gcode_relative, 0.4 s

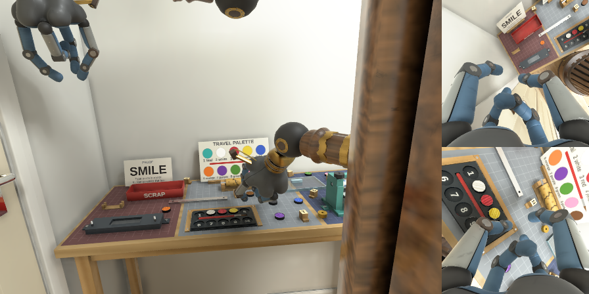R 519 -15 55, 63 11 -77, 16 -99 -1, 30, tips 0 -22 179, 50 0 179, 0 27 178, 26 0 113. L 541 434 448, 39 0 -92, 0 -100 0, 30, tips 0 22 179, 50 0 179, 0 -27 179, 26 0 114. Camera -128 247 402, 94 -25 -25, -27 -96 -6

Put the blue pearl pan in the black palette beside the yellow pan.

T1 G91 G1 X0.7 Y-46.2 Z3.2 A0.0 B-0.2 C-15.9 S30.1
T2 G91 G1 X0.0 Y0.0 Z0.0 A0.0 B0.0 C0.0 S29.1
